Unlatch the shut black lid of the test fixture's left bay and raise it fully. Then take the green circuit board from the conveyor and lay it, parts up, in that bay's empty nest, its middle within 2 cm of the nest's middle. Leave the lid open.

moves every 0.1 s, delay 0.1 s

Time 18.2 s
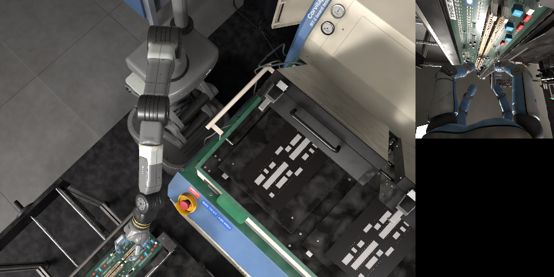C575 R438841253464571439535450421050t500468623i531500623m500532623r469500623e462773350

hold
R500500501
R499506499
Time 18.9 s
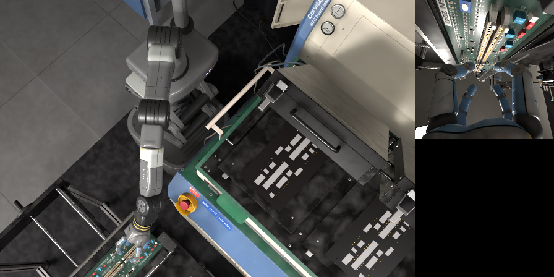C575 R438847251464571439536450421050t500468623i531500623m500532623r469500623e462781349

R499513499
R499510500
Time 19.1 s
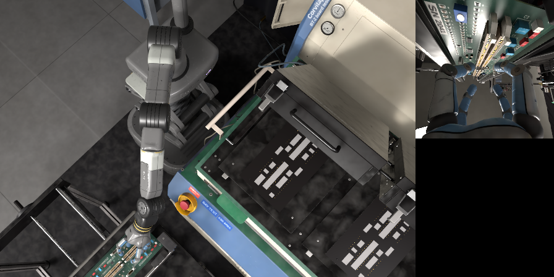C575 R438851250464571439536450421050t500468623i531500623m500532623r469500623e462785348

R500508501
R500504501
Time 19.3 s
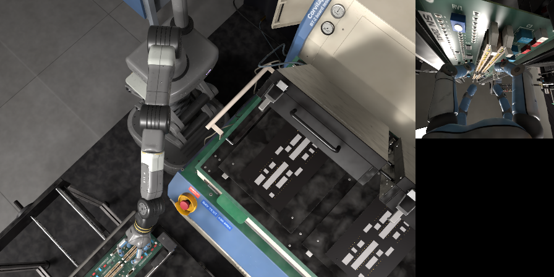C575 R438853250464571439536450421050t500468623i531500623m500532623r469500623e462786348

hold
hold
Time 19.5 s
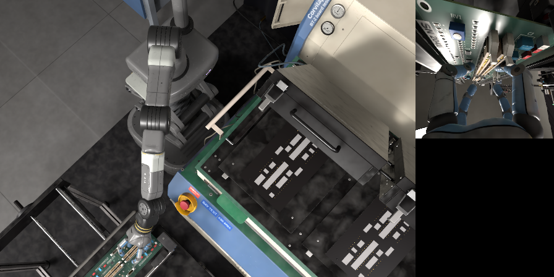C575 R438854250464571439536450421050t500468623i531500623m500532623r469500623e462787348

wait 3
R500498501
hold
hold
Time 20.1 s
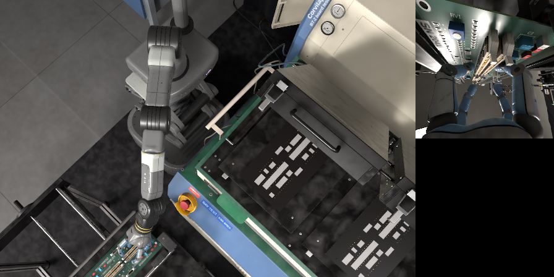C575 R438854250464571439536450421050t500468623i531500623m500532623r469500623e462786348

hold
Rt500511500i489500500m500489500r511500500
R499500501t500513500i488500500m500488500r512500500
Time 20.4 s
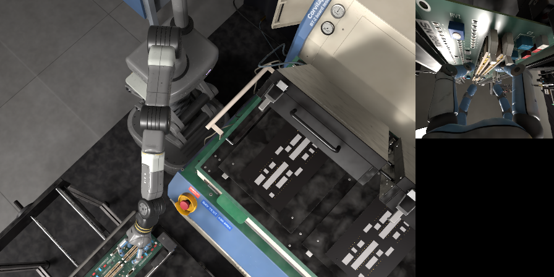C575 R438854250464571439536450421046t500471624i530500623m500530623r471500623e462786348

Rt500513500i487500500m500487500r513500500
R500500501t500502499i494500499
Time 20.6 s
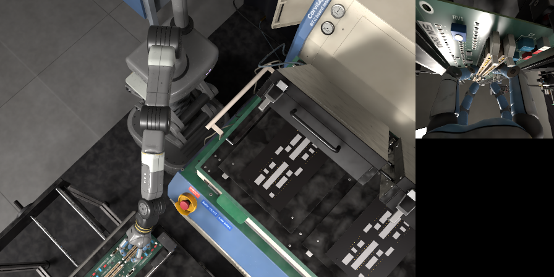C575 R438854250464571439536450421033t500477624i524500624m500523624r477500624e462787348

Rt500510495i485500493m500488494r511500494
Rt500519489i473500484m500479486r521500486
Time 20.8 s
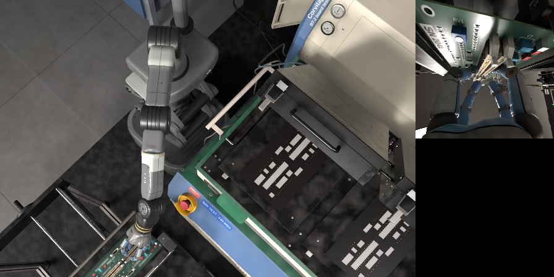C575 R438854250464571439536450421026t500477624i523500624m500516622r484500622e462787348

Rt500525485i467500477m500474480r526500480
Ri468500478m500483487r518500487
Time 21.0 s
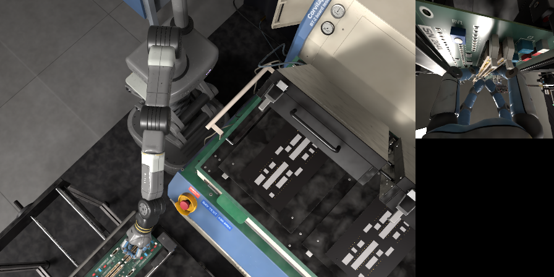C575 R438855250464571439536450421014t500478623i521500623m500506615r495500615e462787348

Ri469500479m500487491r512500492
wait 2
R500490501
